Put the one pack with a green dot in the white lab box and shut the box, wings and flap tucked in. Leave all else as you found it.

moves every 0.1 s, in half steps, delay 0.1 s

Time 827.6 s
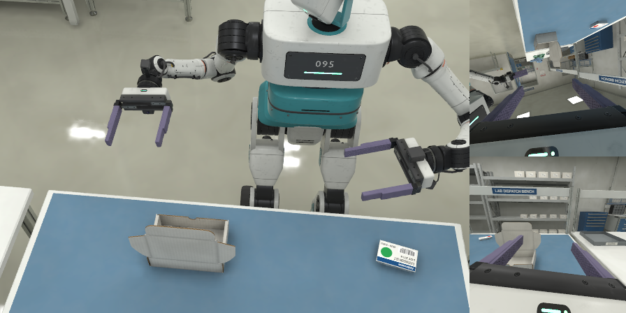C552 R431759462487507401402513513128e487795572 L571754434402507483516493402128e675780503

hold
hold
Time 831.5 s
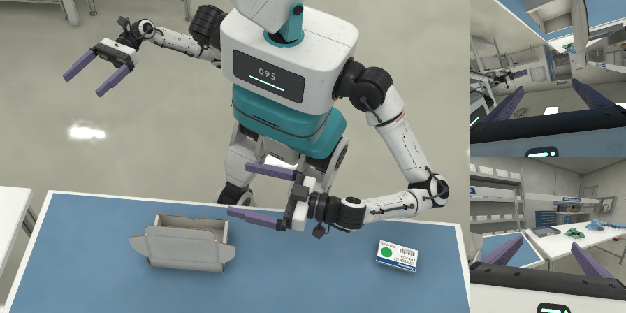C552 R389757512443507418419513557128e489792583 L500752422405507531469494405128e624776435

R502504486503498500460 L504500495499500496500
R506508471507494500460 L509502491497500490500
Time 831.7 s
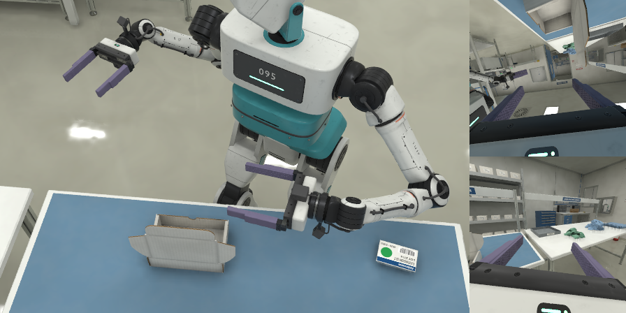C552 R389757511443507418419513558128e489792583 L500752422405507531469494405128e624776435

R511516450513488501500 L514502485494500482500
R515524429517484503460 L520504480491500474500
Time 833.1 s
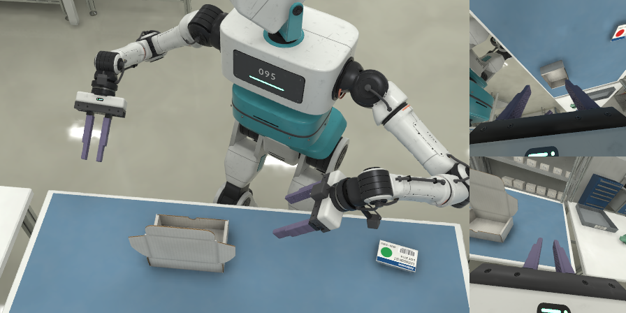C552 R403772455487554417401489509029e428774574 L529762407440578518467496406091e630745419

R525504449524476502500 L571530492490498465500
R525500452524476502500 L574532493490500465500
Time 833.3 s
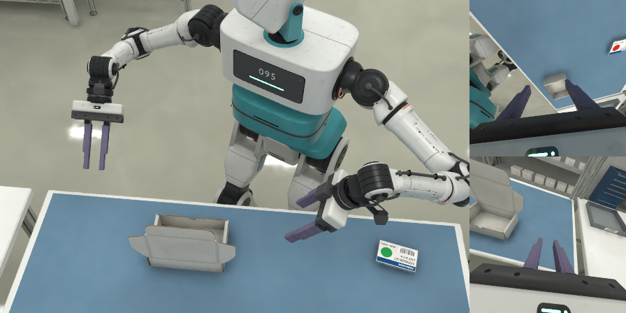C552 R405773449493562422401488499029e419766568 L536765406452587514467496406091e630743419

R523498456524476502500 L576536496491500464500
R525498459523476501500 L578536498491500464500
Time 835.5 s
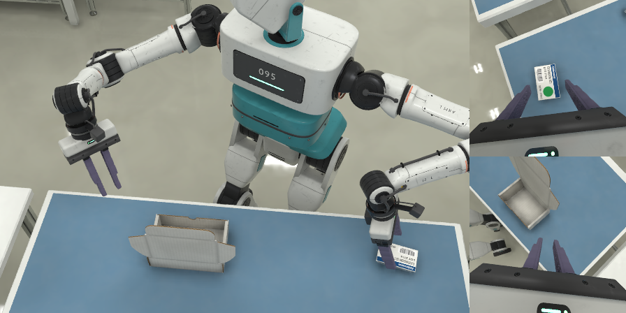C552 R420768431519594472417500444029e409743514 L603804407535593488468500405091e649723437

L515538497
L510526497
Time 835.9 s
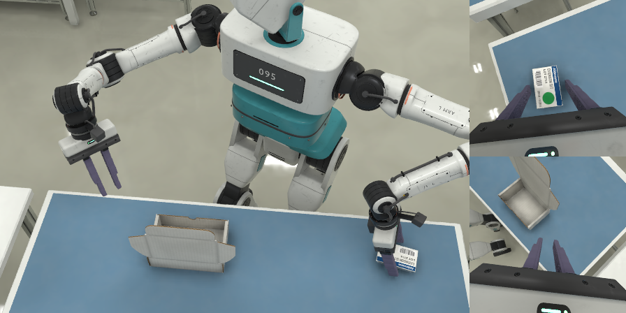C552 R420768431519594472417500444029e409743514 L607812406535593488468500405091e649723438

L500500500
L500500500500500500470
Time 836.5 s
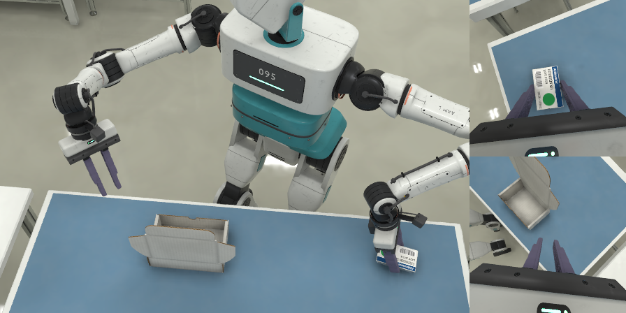C552 R420768431519594472417500444029e409743514 L607812406536593488468500405064e649723438

hold
hold
L500500500500500500497
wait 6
L499490498
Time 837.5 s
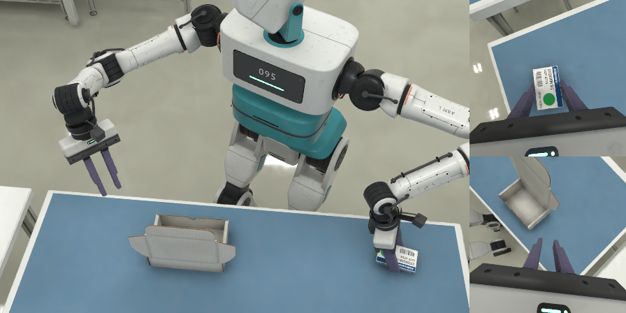C552 R420768431519594472417500444029e409743514 L607812406535593488468500405064e649723438

L496480501
L484472502500504500500
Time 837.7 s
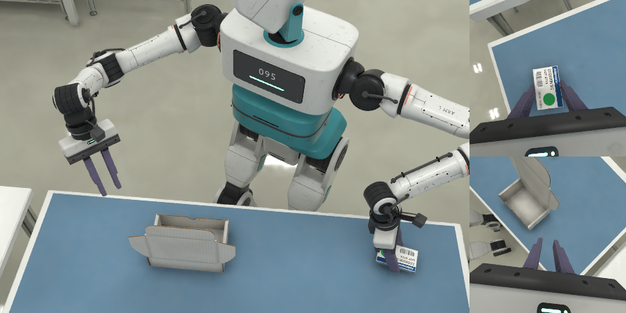C552 R420768431519594472417500444029e409743514 L607812405535593488468500405064e649723438

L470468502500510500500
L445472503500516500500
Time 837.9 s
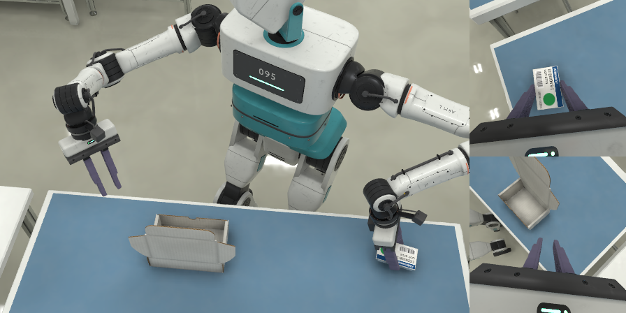C552 R420768431519594472417500444029e409743514 L605809406535593488467500406064e649723438

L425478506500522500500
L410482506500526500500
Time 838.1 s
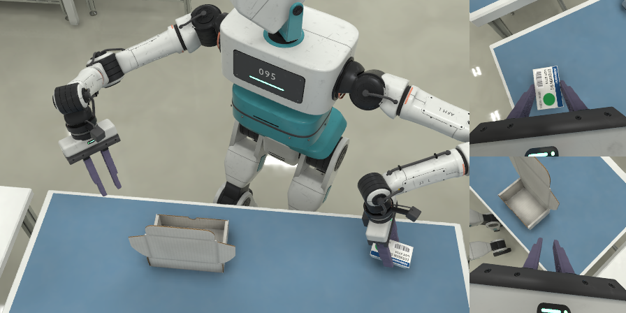C552 R420767431519594472417500444029e409743514 L600805406534593486461500408064e648727435

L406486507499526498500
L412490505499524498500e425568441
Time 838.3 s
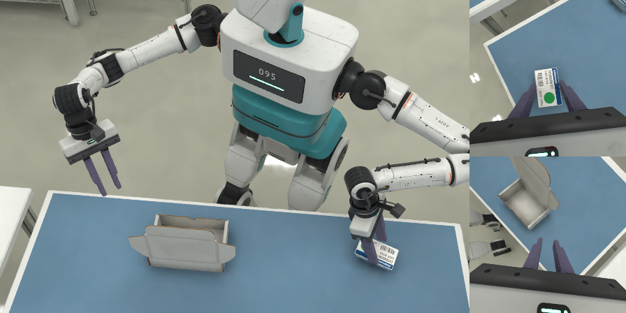C552 R420768431519594472417500444029e409743514 L590803407532593483452500412061e642738429

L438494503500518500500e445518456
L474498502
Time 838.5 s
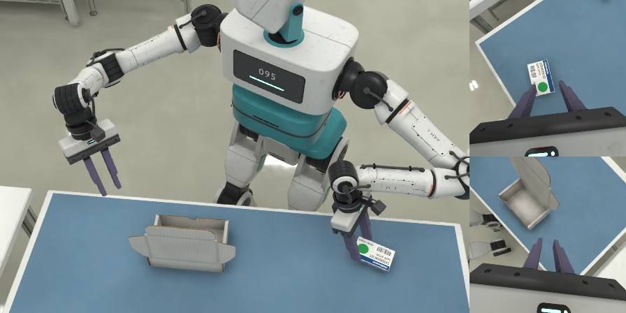C552 R420767431519594472417500444029e409743514 L580802408531593479444500417061e634746423

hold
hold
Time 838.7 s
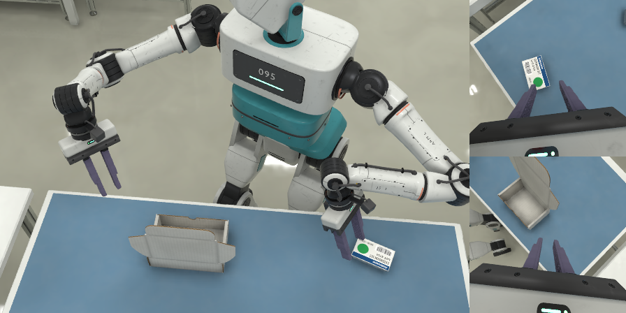C552 R420768431519594472417500444029e409743514 L576801408531593478441500419061e631746420

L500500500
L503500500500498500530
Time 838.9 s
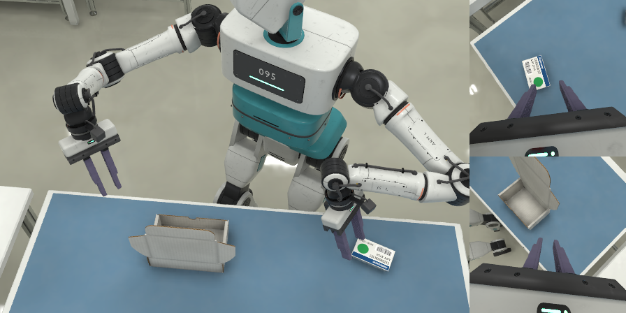C552 R420768431519594472417500444029e409743514 L577802408530593478441500419061e631746420

L510500503500496500500
L521502505500492500500
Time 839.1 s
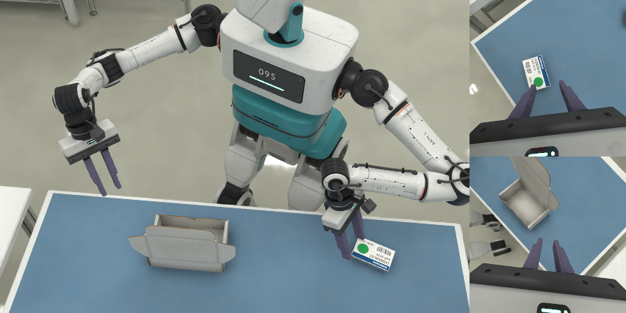C552 R420768431519594472417500444029e409743514 L577802408531593478442500418061e631746421

L530502508500486500500
L534502510500484500500
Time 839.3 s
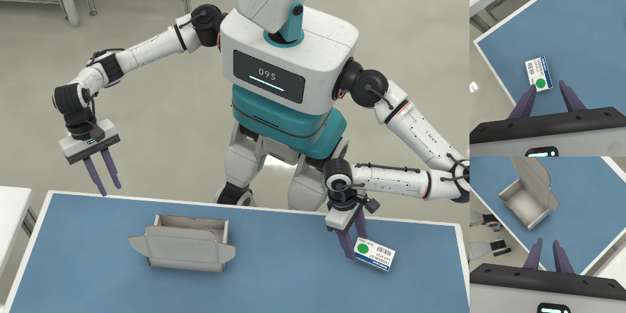C552 R420768431519594472417500444029e409743514 L580802409531593480445500416070e633745422

L536504508500484500500
L535508507500486500500
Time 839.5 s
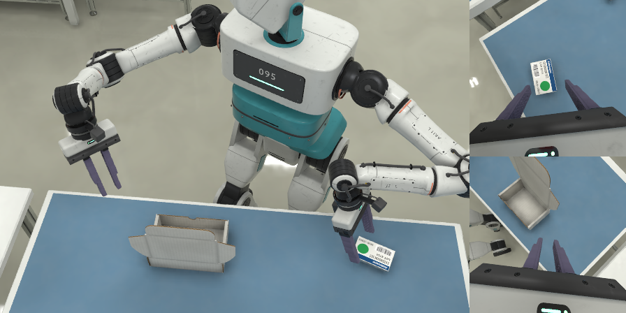C552 R420768431519594472417500444029e409743514 L584802410533593481451500413091e636742424

L528516502500490500500
L523526498500494500500
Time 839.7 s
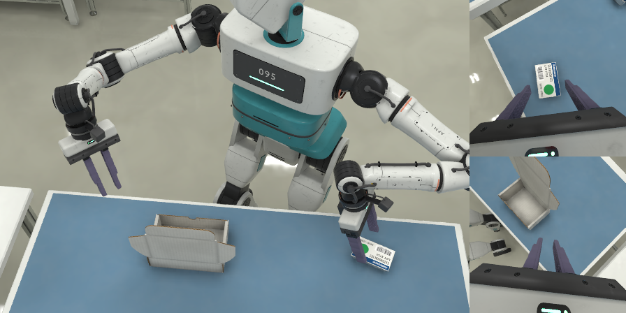C552 R420768431519594472417500444029e409743514 L587803410533593483455500411091e639740426

L518534494
L514536495
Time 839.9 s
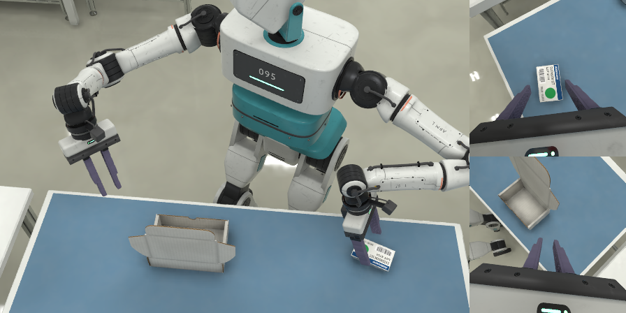C552 R420768431519594472417500444029e409743514 L590807410534593484457500410091e641738428

L510528497
L508518497
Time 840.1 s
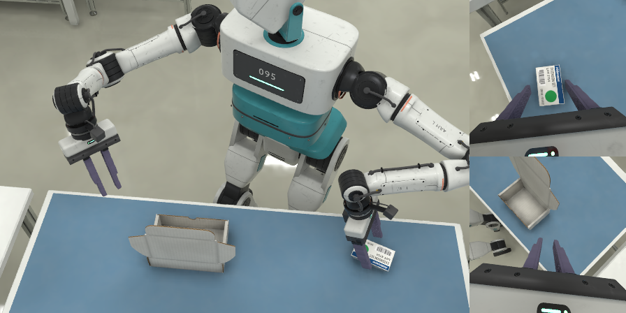C552 R420768431519594472417500444029e409743514 L591811409534593484457500410091e642738429

hold
hold
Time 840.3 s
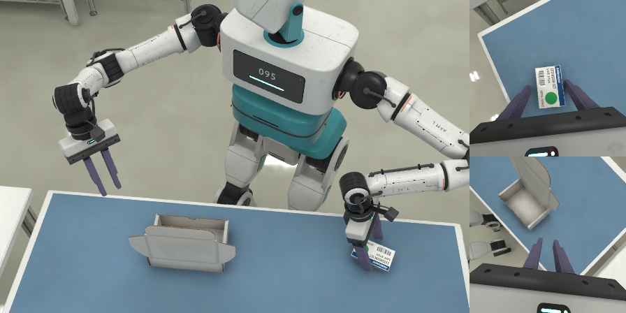C552 R420768431519594472417500444029e409743514 L592812409534593484457500410091e642737430

L500500500500500500468
hold
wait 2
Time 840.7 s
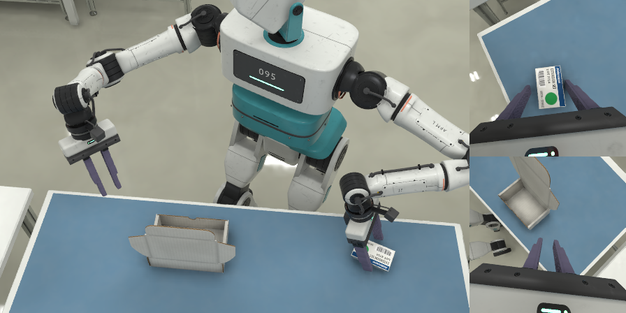C552 R420768431519594472417500444029e409743514 L592812409534593484457500410091e643737430

hold
hold
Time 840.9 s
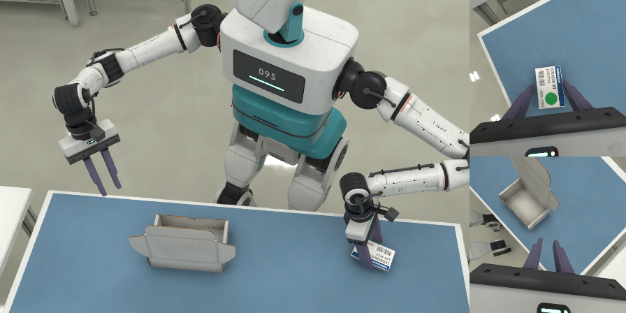C552 R420768431519594472417500444029e409743514 L592812409534593484457500410066e643737430

hold
hold
L500500500500500500495
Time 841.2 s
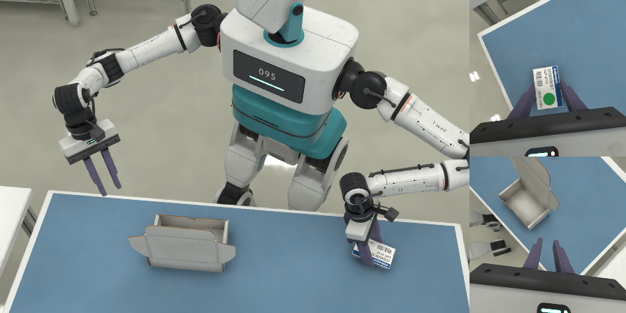C552 R420768431519594472417500444029e409743514 L592812409534593484457500410063e643737430

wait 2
L498492501
L496482501
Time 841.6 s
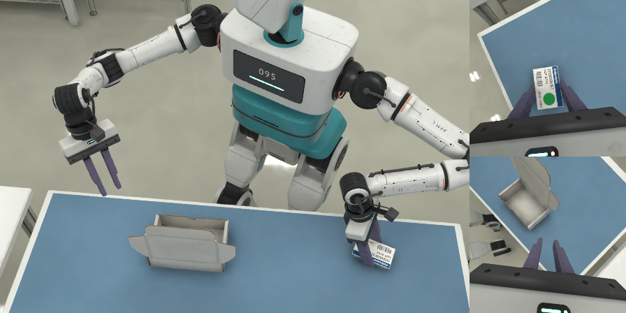C552 R420768431519594472417500444029e409743514 L592812409534593484457500410063e643737430

L483470500500504500500
L466464500500510500500
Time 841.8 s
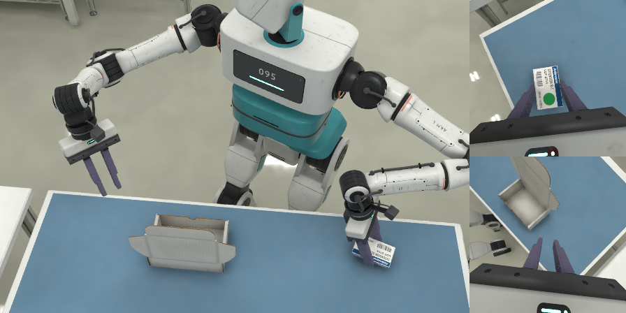C552 R420768431519594472417500444029e409743514 L591809409534593483457500410063e642737430

L441468504500518500500
L419476507502524499500e431554446
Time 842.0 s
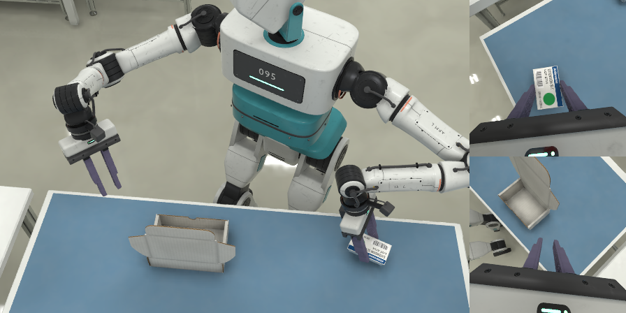C552 R420768431519594472417500444029e409743514 L586805409533593482452500412063e640739427

L410482506500526500500e418530439
L414484504500524500500e418498439
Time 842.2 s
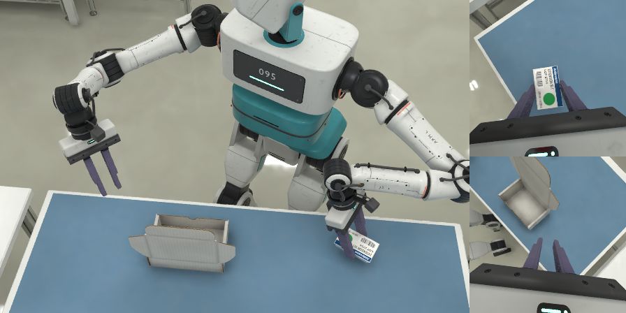C552 R420768431519594472417500444029e409743514 L576803410531593479444500417063e633745422

L412486505500526500500e415482441
L402486508500528500500e403486445
